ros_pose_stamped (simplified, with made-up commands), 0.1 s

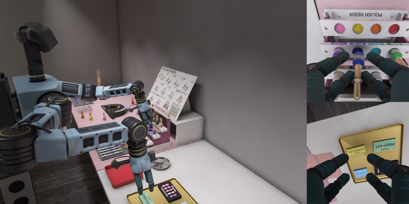R 265 -505 940, 12 -4 -99, 34 94 0, 28, tips 19 -22 131, 19 22 131, -19 22 131, -19 -22 131. L 588 -25 920, 26 -3 -97, 12 99 0, 26, tips 18 21 131, 19 -21 131, -19 -13 132, -19 13 132. Base. Camera -46 -1023 1458, 53 78 -33, 82 -57 -1
right_pose: {position: {x: 0.2647, y: -0.5048, z: 0.9398}, orientation: {x: 0.171, y: 0.983, z: -0.011, w: 0.061}}
right_gripper: {position: 0.0278}
right_thumb: {thumb_x: 0.0188, thumb_y: -0.0220, thumb_z: 0.1314}
right_index: {index_x: 0.0186, index_y: 0.0220, index_z: 0.1313}
right_middle: {middle_x: -0.0186, middle_y: 0.0216, middle_z: 0.1310}
right_ring: {ring_x: -0.0186, ring_y: -0.0220, ring_z: 0.1312}
left_pose: {position: {x: 0.5883, y: -0.0246, z: 0.9204}, orientation: {x: 0.061, y: 0.989, z: -0.008, w: 0.131}}
left_gripper: {position: 0.0261}
left_thumb: {thumb_x: 0.0184, thumb_y: 0.0210, thumb_z: 0.1310}
left_index: {index_x: 0.0186, index_y: -0.0212, index_z: 0.1312}
left_middle: {middle_x: -0.0186, middle_y: -0.0131, middle_z: 0.1322}
left_ring: {ring_x: -0.0186, ring_y: 0.0128, ring_z: 0.1316}
base: {forward: 0.0000, left: 0.0000, turn_left: 0.000}

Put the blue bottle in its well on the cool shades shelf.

right_pose: {position: {x: 0.2646, y: -0.5048, z: 0.9399}, orientation: {x: 0.171, y: 0.983, z: -0.011, w: 0.061}}
right_thumb: {thumb_x: 0.0188, thumb_y: -0.0222, thumb_z: 0.1314}
right_index: {index_x: 0.0186, index_y: 0.0223, index_z: 0.1314}
right_middle: {middle_x: -0.0186, middle_y: 0.0218, middle_z: 0.1316}
right_ring: {ring_x: -0.0186, ring_y: -0.0215, ring_z: 0.1316}
left_pose: {position: {x: 0.5885, y: -0.0255, z: 0.9167}, orientation: {x: 0.059, y: 0.990, z: -0.021, w: 0.129}}
left_gripper: {position: 0.0260}
left_thumb: {thumb_x: 0.0184, thumb_y: 0.0211, thumb_z: 0.1311}
left_index: {index_x: 0.0186, index_y: -0.0207, index_z: 0.1312}
left_middle: {middle_x: -0.0186, middle_y: -0.0062, middle_z: 0.1300}
left_ring: {ring_x: -0.0186, ring_y: 0.0065, ring_z: 0.1295}
base: {forward: -0.0001, left: -0.0001, turn_left: 0.000}
